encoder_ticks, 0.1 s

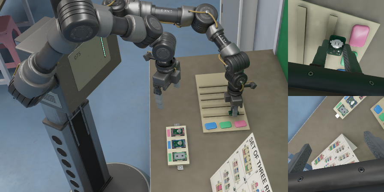R joints 143 -8 -131 102 -32 43 -157, 457 9 421, 0 0 -100, 0 100 0, 110. L joints 78 36 -112 68 -59 1 -23, 571 376 48, 1 0 -100, 54 -84 0, 31. Torso joints 842. Camera 986 -834 1349, -44 59 -68, 85 52 -11
3672,1958,559,3204,1688,2533,259,110,2939,2456,771,2823,1373,2063,1791,31,842

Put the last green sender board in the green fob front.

3672,1958,559,3204,1688,2533,258,110,2935,2439,797,2915,1348,2011,1878,29,842
